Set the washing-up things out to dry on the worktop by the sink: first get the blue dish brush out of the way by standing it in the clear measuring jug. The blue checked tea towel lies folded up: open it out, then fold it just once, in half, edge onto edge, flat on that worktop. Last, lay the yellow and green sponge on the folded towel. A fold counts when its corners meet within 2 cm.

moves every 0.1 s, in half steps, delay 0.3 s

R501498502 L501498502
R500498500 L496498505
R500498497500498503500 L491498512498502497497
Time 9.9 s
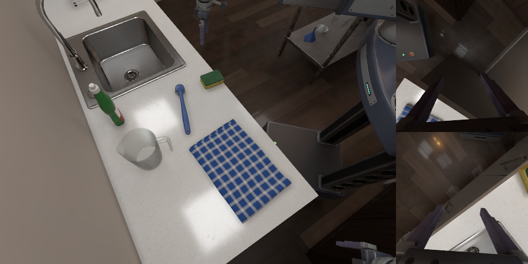C564 R503661456500600500474500403080e527598450 L591661225500600500474500403080e605598246

R501498494 L480498526495506494500
R502498493499498506500 L466496541494512489497
R503498490501496507500 L451496558492516486500
R503498488501494512500 L440494569491518482497
R502496483501494514500 L433492577488520479500
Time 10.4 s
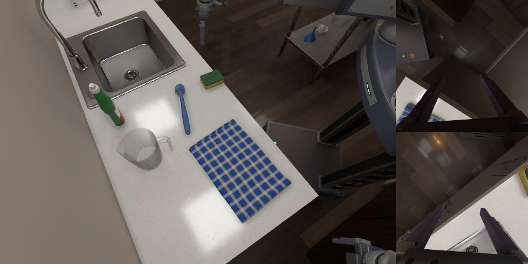C564 R503661455499600500475500403080e528598449 L588661228503600498472499404074e603598248

R502496480502492516500 L430488580487522477496
R503494478502492519500 L430486582486522478500
R503492475502490519500 L430482580486522478497
R505490474500490520500 L430480580486522478500
R504488472502490522500 L429478578486522478497
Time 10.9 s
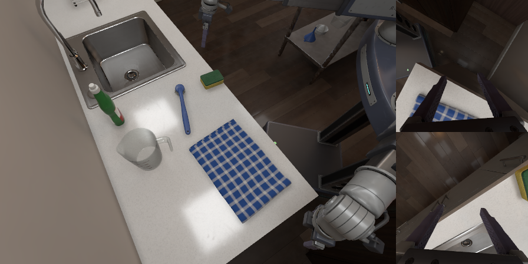C564 R503661451487599501481499402080e535598445 L573659246519597486455496411067e584598267

R505486474502492522500 L430476580485522481500
R503484475503490520500 L429476578487522483497
R504482476503490520500 L427476579488520484500
R503482475502490522500 L427478579489520486496
R505480474502492522500 L427480579492522486500
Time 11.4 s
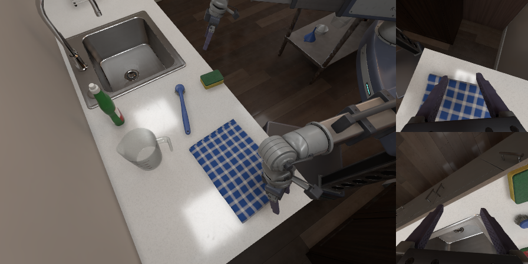C564 R504658444470595501489498401080e547598439 L555654267531589468438494422058e561598292

R505480474502490522500 L426484580493522488497
R505478471500490520500 L424486582495522491500
R505476468500490520500 L424490582498520494500
R507476464502488519500 L423494583500520497500
R509476460502486519500 L424498582502520499500
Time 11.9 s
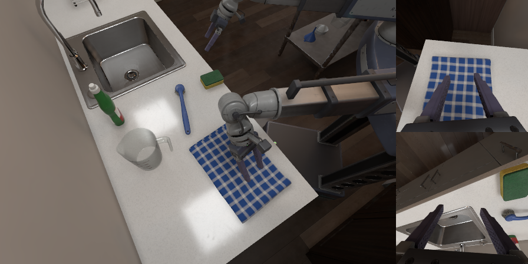C564 R505654438453588500498499400080e558598433 L536650287535582454424496435051e541598315

R511478456502484516500 L424500585503522500500
R515482448500482513500 L422502586503522500500
R517488441499480508500 L422502586503522500500
R519494437498478504500 L424504585503520500500
R521498438500478500500 L422504586504520502500
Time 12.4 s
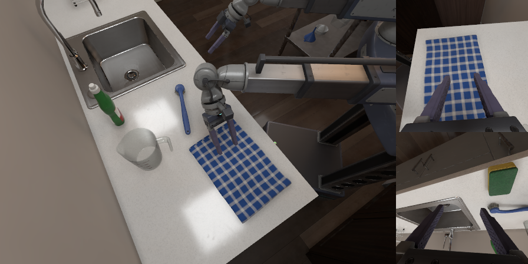C564 R507649427441580495510501400080e568598428 L517649308527581448413498450051e526598336

R520500441499478498500 L421502587504520502500
R518498445499482498500 L422500586503522500500
R516498452498484501500 L427500585502520499500
R515498461498486501500 L433500577502518499500
R511496471500490500500 L443500564502516499500
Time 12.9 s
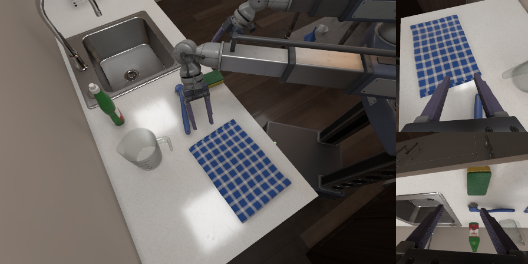C564 R511648412441579483528500404080e573598421 L497650330518582446406499467051e512598356

R507496479500492500500 L458498548502512499500
R506496485 L473498531500508500500
R504498492 L487498515
L496498505
hold
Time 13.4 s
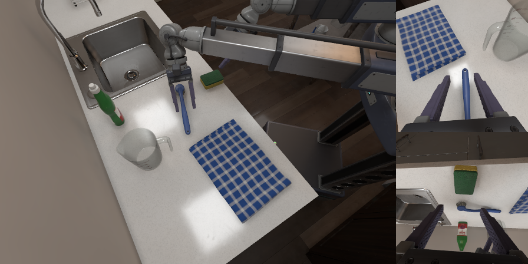C564 R514648404443579477537500407080e574598417 L482650346512583445402500480051e500598373

hold
hold
hold
R503496500
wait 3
R503500500 L503500500
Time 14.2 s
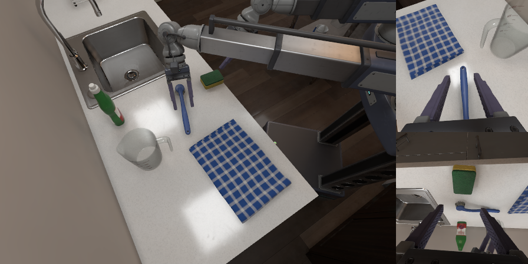C564 R514648404443579477537500407080e575598416 L481650348511583445402500481051e499598375

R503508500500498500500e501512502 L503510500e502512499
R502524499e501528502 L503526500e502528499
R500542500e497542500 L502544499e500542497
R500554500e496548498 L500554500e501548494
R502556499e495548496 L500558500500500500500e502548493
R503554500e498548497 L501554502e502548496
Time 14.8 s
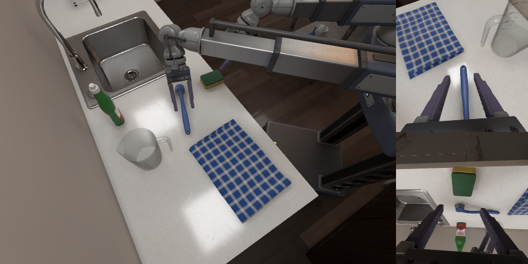C564 R514651404443579477538500407080e575600416 L482654348511583445402500481051e499600375

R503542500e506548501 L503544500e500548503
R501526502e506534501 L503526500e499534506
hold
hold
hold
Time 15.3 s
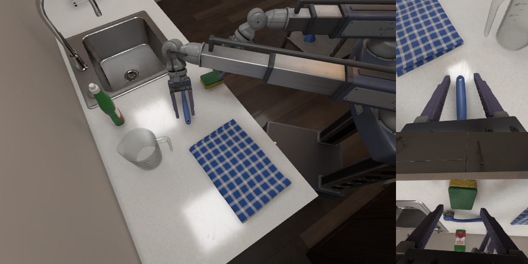C564 R514664404443579477538500407080e575613416 L482666348511583445402500481051e499613375

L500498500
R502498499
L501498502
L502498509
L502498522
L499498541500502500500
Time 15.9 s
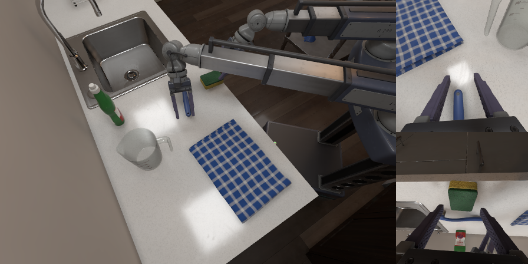C564 R514664404443579477538500407080e575615416 L481667348511583445402500481051e499615375

L498498560
L498498582500502497500
L499500590503502498500
L498512572511502501500
L501524540522500506497
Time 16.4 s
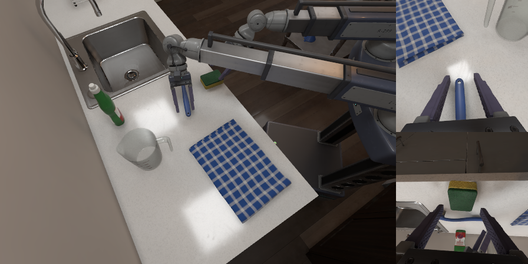C564 R514664403443579477538500407080e575615416 L481667357510583445402500482051e499615381

L501532514532500505497
L501532502536500507500
L502528499536500507500
L502524499537500509496
L500518500536500507500
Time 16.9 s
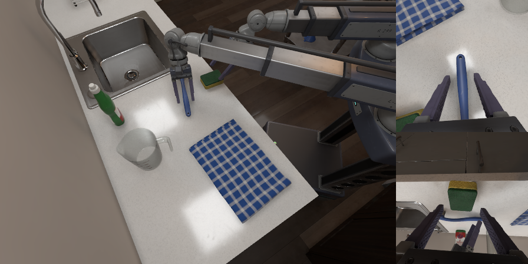C564 R514664403443579477538500407080e575615416 L481672370508591459401501483048e499615388

L502512499536500507494
L503508500531500507500
L503502500525500506496
L500500500515500503500
L500498500510500503500
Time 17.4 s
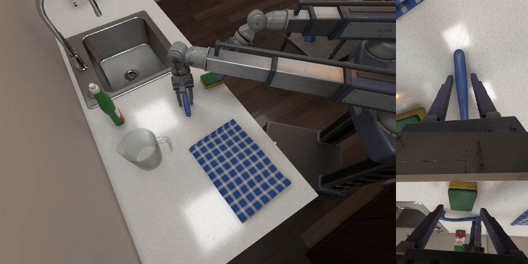C564 R514664404443579477538500407080e575615416 L481677370502599489401500483038e503615371

hold
hold
hold
hold
hold
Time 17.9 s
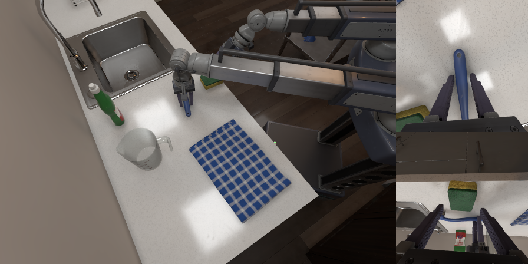C564 R514664403443579477538500407080e575615416 L481677370500600500401500483034e506615364

hold
hold
L500498500500500500494
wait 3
L501498502500500500494
hold
L501498502500500500494
hold
L502498499
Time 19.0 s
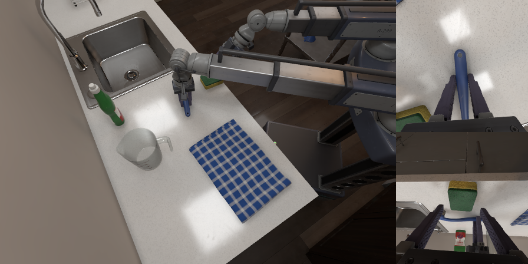C564 R514664403443579477538500407080e575615416 L481677370500600500401500483025e505615364

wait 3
L499498498500500503500
L496498495498500507500
L493496491497502515500
L487494487494502522500
L484490482491500530500
L480484480487500535500
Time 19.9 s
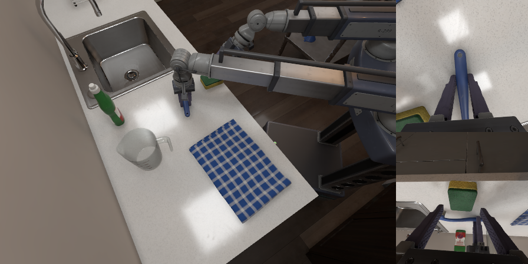C564 R514664403443579477538500407080e575615416 L480677369497600499402497483024e506615364

L478478479484500538500
L477472477481500538500
L477466477480500536500
L480460478477500533500
L480456478475498532500
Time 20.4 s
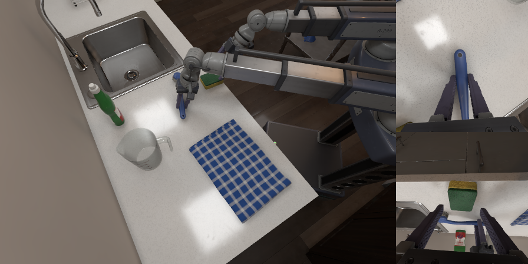C564 R514664403443579477538500407080e575615416 L475674364470595489406469485024e517615364

L483452478472496529500
L483448478470494526500
L484446477467494523500
L486444478466494521500
L486440475465494520500
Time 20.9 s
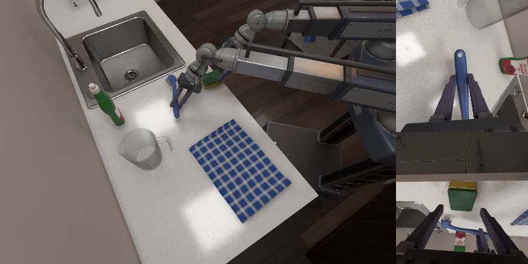C564 R514664403443579477538500407080e575615416 L470664359446579470419442494024e527615369

L486436475464494518500
L486436475463494514500
L485434474460494511500
L486436473461494508500
L488436471460496503500
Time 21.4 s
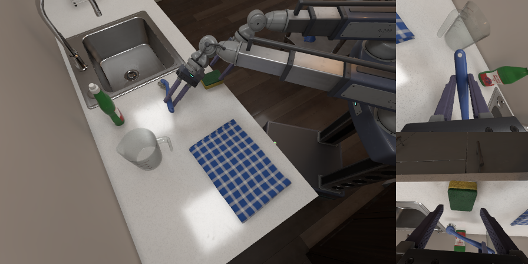C564 R514664403443579477538500407080e575615416 L466650353437556446429430509024e529615377

L488438471460496501500
L486438473460496498500
L486436473460496498500
L488432474459496499500
L488428479460496501500
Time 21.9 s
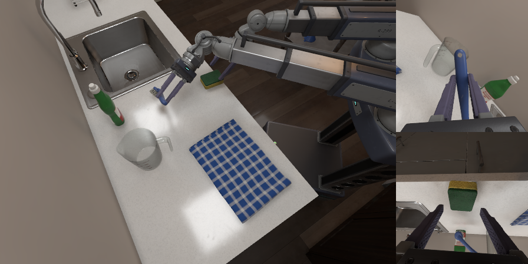C564 R514664403443579477538500407080e575615416 L462635346438532429431434530024e525615381

L487424483460496503500
L488422484461496505500
L488420484461496505500
L488420484459496506500
L487422480461496505500
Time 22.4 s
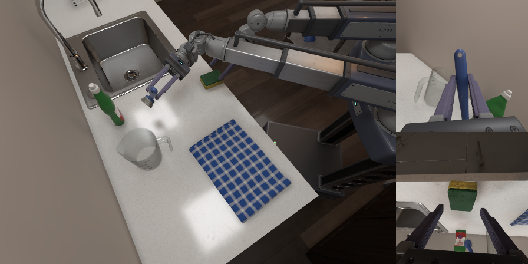C564 R514664404443579477538500407080e575615416 L458618340441506420430448548024e519615382

L488424474460496503500
L490432467460494498500
L491442459461492492500
L491456446465492484500
L493468439468492479500
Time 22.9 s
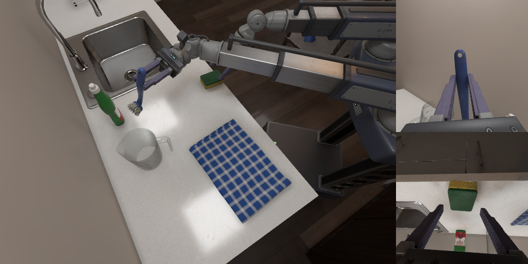C564 R514664403443579477538500407080e575615416 L455600335444476421429465561024e514615378

L496480440476492478500
L498488448481494482500
L499494466487496487500
L501496479493496491500
L503498490496498495500
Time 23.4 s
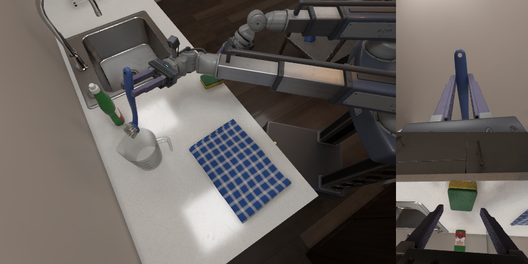C564 R514664403443579477538500407080e575615416 L452592322445463425422493562024e512615364

hold
hold
hold
hold
hold
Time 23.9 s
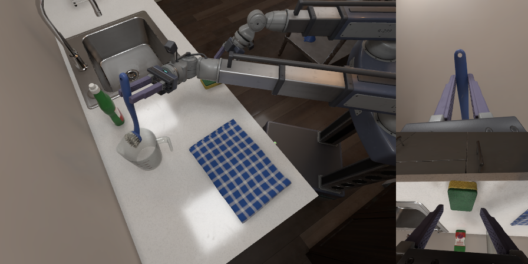C564 R514664403443579477538500407080e575615416 L452592318444463426420500561024e512615359

hold
L501496502
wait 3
L500502497502500499500
L497510492505500496500
L492524486509500493500
L486536478514500489500
L479552470521500484500
L475566464526500482500
L472574461530500479500
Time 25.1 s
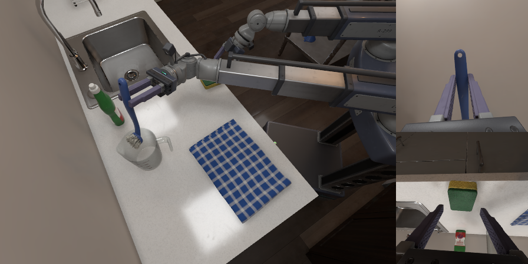C564 R514664403443579477538500407080e575615416 L451595316443468425420500561024e512615358

L471576459528500478500
L472578458528500478500
L474578460528500478500
L476572466528500481500
L477564470525500483500
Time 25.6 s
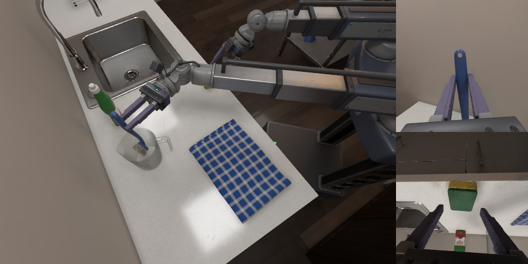C564 R514664403443579477538500407080e575615416 L444612307440496420420500560024e507615353

L482554474521500484500
L487542480516500488500
L492530486511500491500
L494518489508500494500
hold
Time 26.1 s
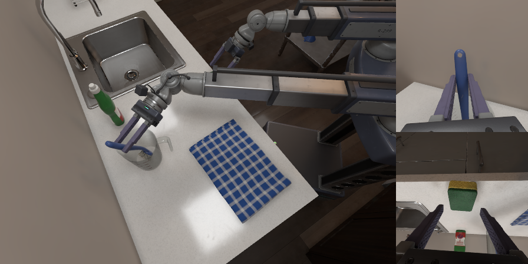C564 R514664403443579477538500407080e575615416 L438629299441522422420500560024e500615345

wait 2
L501498502
hold
L501498502500500500490
hold
L501498502500500500510
hold
L503498500501500502531
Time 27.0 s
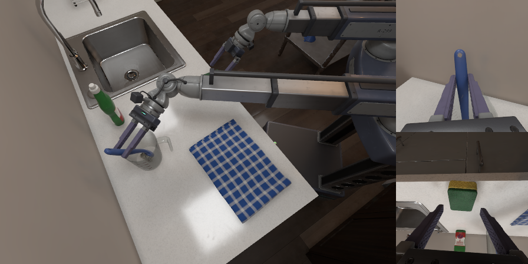C564 R514664403443579477538500407080e575615416 L436632297442528423420501560024e498615342

hold
hold
hold
hold
hold
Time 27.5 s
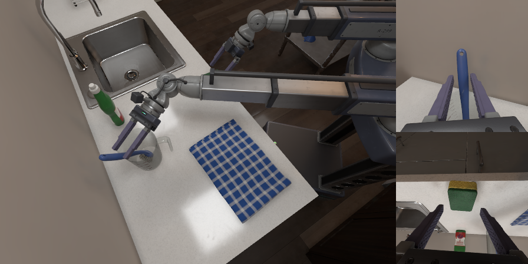C564 R514664403443579477538500407080e575615416 L436632297442528424420500561040e498615342

L515498519
L542498554
L562498563504496505500
L562498538512488516500
L557502509520482525503
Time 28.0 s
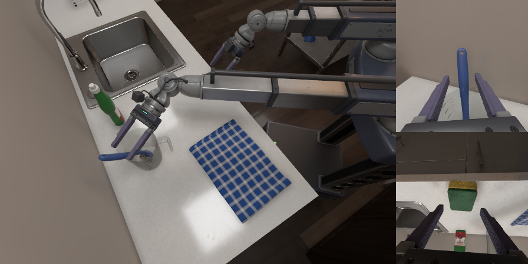C564 R514664403443579477538500407080e575615416 L438633299442528424420500561055e499615343

L553504499522480528500
L553506499522480528504
L551506501522480528500
L550508502522480528505
L547508502522480528500
